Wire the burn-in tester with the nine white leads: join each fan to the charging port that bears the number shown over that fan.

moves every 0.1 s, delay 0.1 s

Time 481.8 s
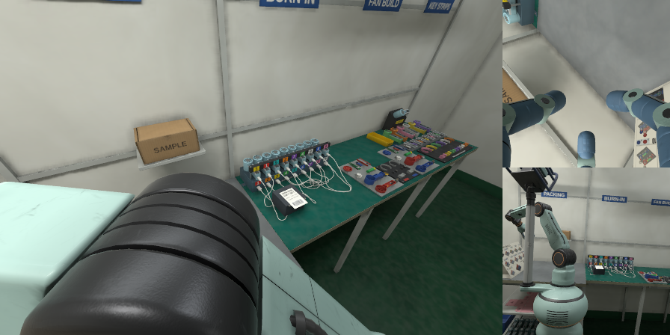C536 R409591314512573567418546465044t500470647i526515647m474515647e490531268

B506538500
B506537500
B506535500
B506533499
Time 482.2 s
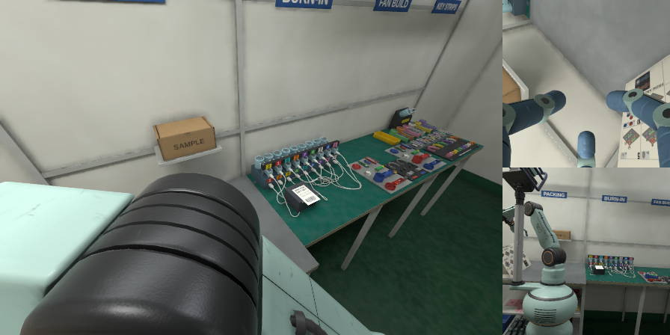C536 R409591314512573567418546465044t500470647i526515647m474515647e490531268

B506532499
B505530500
B504526501
B504523500
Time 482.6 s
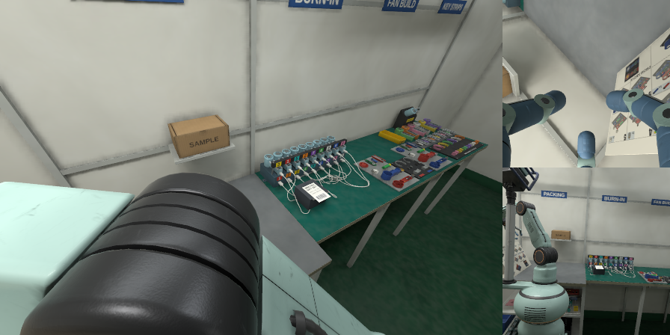C536 R409591314512573567418546465044t500470647i526515647m474515647e490531268

B503520500
B502516500
B502512500
B502508500
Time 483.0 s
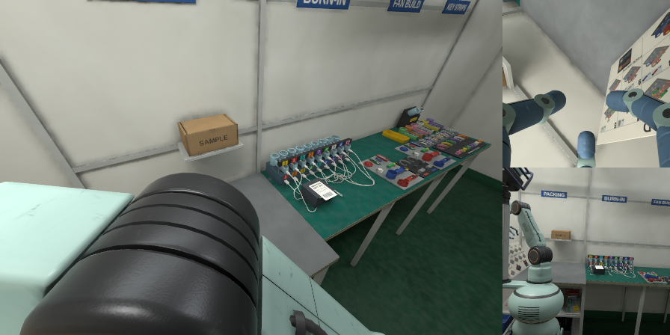C536 R409591314512573567418546465044t500470647i526515647m474515647e489531268

B501504500
B501503500
B502508500
B503516500
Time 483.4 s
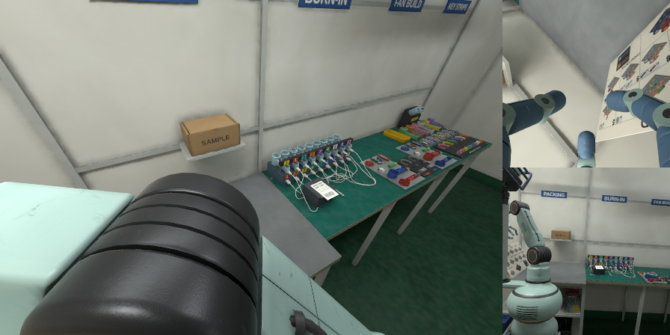C536 R409591314512573567418546465044t500470647i526515647m474515647e488531268

B505523500
B507528500
B507531500
B507532500
